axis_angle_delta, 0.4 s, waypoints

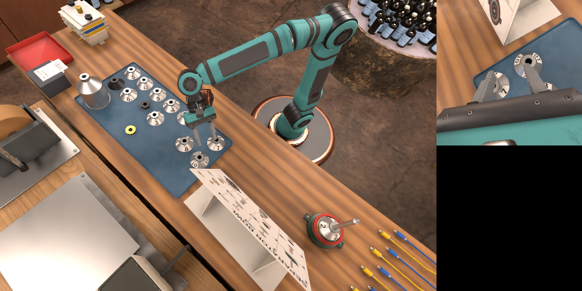R 713 18 89, 5 65 -76, 100 -8 0, 54. Base. Camera 961 377 874, -31 -35 -88, -84 53 8

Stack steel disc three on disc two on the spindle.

position: 7.0 -14.8 -0.5; rotation: 0.02 0.06 1.00 0.5
base: 0.0 0.0 0.0
